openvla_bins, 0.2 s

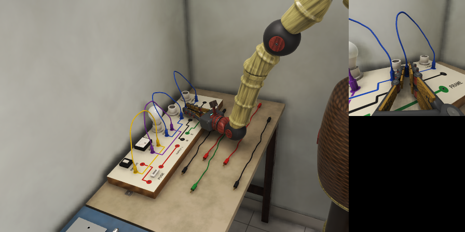R 61 -29 1517, -63 -30 71, 76 -42 49, 12. Base. Camera 878, -9 -83 -55

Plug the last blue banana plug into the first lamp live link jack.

128 128 128 128 128 128 51 128 128 128
